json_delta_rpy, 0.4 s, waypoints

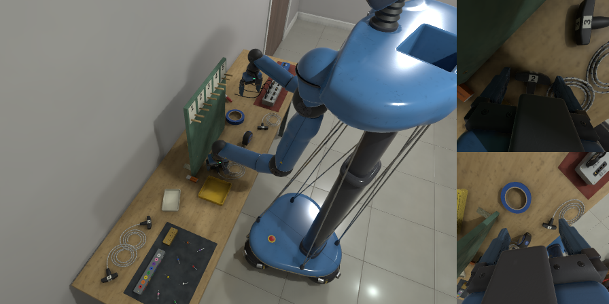R 593 -153 961, 5 1 -100, -37 -93 -3, 94. L 464 239 760, 22 -14 -97, -53 -85 0, 84. Base. Camera -205 912 2044, 42 -47 -78, -73 -68 3

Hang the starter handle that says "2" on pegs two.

{"right": {"position": {"x": 0.0, "y": 0.1, "z": 0.0}}, "left": {"position": {"x": -0.5, "y": 0.3, "z": -0.9}, "rotation": {"roll": 0.0, "pitch": 0.0, "yaw": -0.5}, "grip": 0.47}, "base": {"forward": -0.1, "left": 0.0, "turn_left": 0.0}}
